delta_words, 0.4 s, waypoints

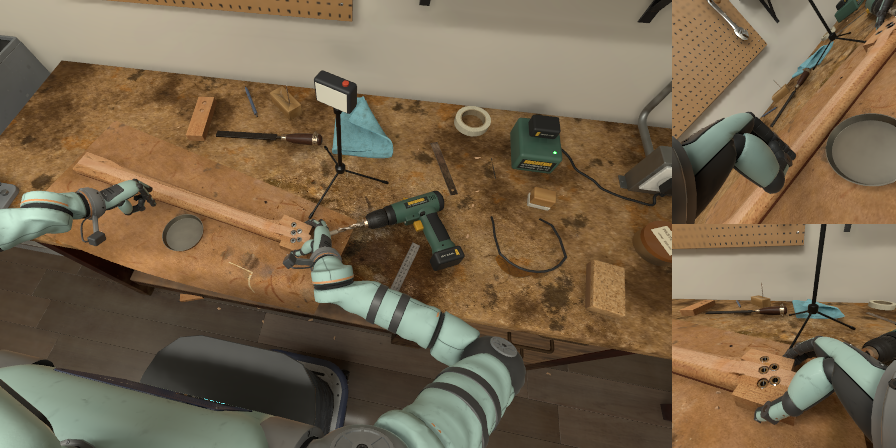R -107 726 332, -64 71 30, 42 -1 91, 67, tips 12 -1 105, 18 78 106, 3 79 105. L -460 678 407, 17 97 18, -53 25 -81, 0, tips 18 -37 67, 14 -40 105, 5 -37 63. Base. Camera 750, -3 89 45, 100 4 0

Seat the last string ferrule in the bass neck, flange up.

R up 1 tipaway 0 close 15t501528499i500481500m500490499 L left 133 down 19 away 38 tipnear 1 ccw 11 tipleft 3t500500500i500500500m500500500 B500500500
